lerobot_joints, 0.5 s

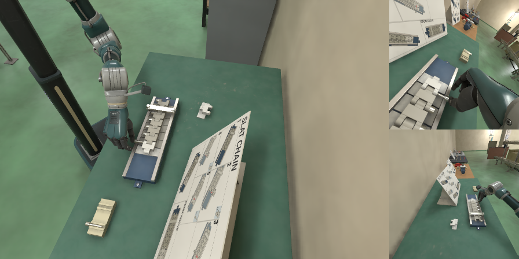R joints 15 4 106 107 -27 -69 34, -19 -608 942, 10 -14 -98, -78 -62 1, 8, tips 12 31 124, 15 63 125, 7 44 74, -10 41 66, -22 39 59. Torso joints 889. Base. Camera -145 -1059 1611, 40 43 -81, 75 -66 2
{"j1.pos": 15.1, "j2.pos": 3.8, "j3.pos": 106.4, "j4.pos": 107.2, "j5.pos": -27.4, "j6.pos": -68.7, "j7.pos": 34.0, "grip.pos": 8, "thumb_x.pos": 12.0, "thumb_y.pos": 30.8, "thumb_z.pos": 124.1, "index_x.pos": 15.2, "index_y.pos": 63.1, "index_z.pos": 125.4, "middle_x.pos": 6.6, "middle_y.pos": 44.0, "middle_z.pos": 73.9, "ring_x.pos": -9.6, "ring_y.pos": 40.5, "ring_z.pos": 65.7, "little_x.pos": -21.5, "little_y.pos": 39.1, "little_z.pos": 59.4, "t1.pos": 889.1, "forward.pos": 0.0, "left.pos": 0.0, "turn_left.pos": 0.0}

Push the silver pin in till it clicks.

{"j1.pos": 16.0, "j2.pos": 5.6, "j3.pos": 105.1, "j4.pos": 105.1, "j5.pos": -29.3, "j6.pos": -68.5, "j7.pos": 35.1, "grip.pos": 9, "thumb_x.pos": 17.8, "thumb_y.pos": 30.0, "thumb_z.pos": 124.4, "index_x.pos": 15.7, "index_y.pos": 62.0, "index_z.pos": 125.3, "middle_x.pos": 6.1, "middle_y.pos": 44.1, "middle_z.pos": 73.6, "ring_x.pos": -9.5, "ring_y.pos": 40.5, "ring_z.pos": 65.8, "little_x.pos": -21.2, "little_y.pos": 38.3, "little_z.pos": 58.7, "t1.pos": 889.1, "forward.pos": 0.1, "left.pos": 0.0, "turn_left.pos": 0.0}
